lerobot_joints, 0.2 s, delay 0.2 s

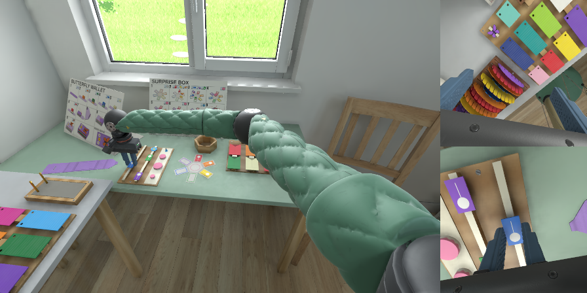R joints 78 17 -87 73 -102 86 87, 900 35 36, 0 0 -100, 51 86 0, 23. L joints -60 79 89 126 102 -116 27, 434 612 378, 0 0 -100, 0 -100 0, 110. Torso joints 562. Head -25 37. Camera 139 -32 625, 72 -34 -60, -43 -90 1
{"right_j1.pos": 77.6, "right_j2.pos": 17.0, "right_j3.pos": -86.7, "right_j4.pos": 73.4, "right_j5.pos": -101.5, "right_j6.pos": 85.6, "right_j7.pos": 87.2, "right_grip.pos": 21, "left_j1.pos": -60.1, "left_j2.pos": 79.0, "left_j3.pos": 88.6, "left_j4.pos": 125.5, "left_j5.pos": 102.1, "left_j6.pos": -115.7, "left_j7.pos": 27.3, "left_grip.pos": 100, "t1.pos": 561.8, "pan.pos": -25.3, "tilt.pos": 36.8}

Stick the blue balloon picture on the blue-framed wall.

{"right_j1.pos": 79.1, "right_j2.pos": 20.8, "right_j3.pos": -86.8, "right_j4.pos": 78.6, "right_j5.pos": -100.1, "right_j6.pos": 86.7, "right_j7.pos": 71.9, "right_grip.pos": 16, "left_j1.pos": -60.1, "left_j2.pos": 79.0, "left_j3.pos": 88.7, "left_j4.pos": 125.6, "left_j5.pos": 102.2, "left_j6.pos": -115.7, "left_j7.pos": 27.4, "left_grip.pos": 100, "t1.pos": 561.8, "pan.pos": -25.2, "tilt.pos": 36.8}
